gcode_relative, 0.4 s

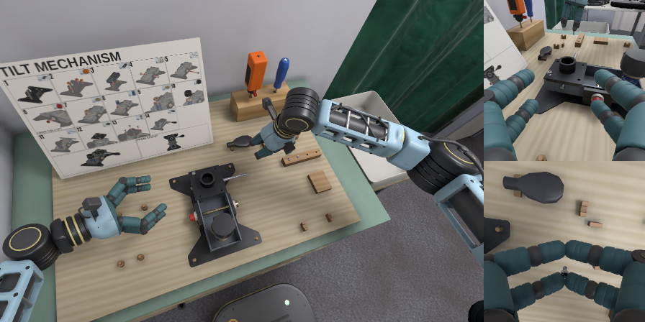R 561 -72 91, 22 2 -98, 14 -99 1, 0, tips 19 -6 109, 19 7 109, -19 8 109, -19 -8 109. L 492 247 125, 24 -94 -22, -97 -25 -1, 59, tips 19 38 131, 19 -38 131, -19 -37 132, -19 38 131. Base. Camera 253 182 692, 42 -25 -87, -33 -94 11

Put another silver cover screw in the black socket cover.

T1 G91 G1 X6.6 Y100.5 Z-7.1 A0.1 B-1.6 C-12.4 S0.0
T2 G91 G1 X0.0 Y0.0 Z0.0 A0.0 B0.0 C0.0 S59.5
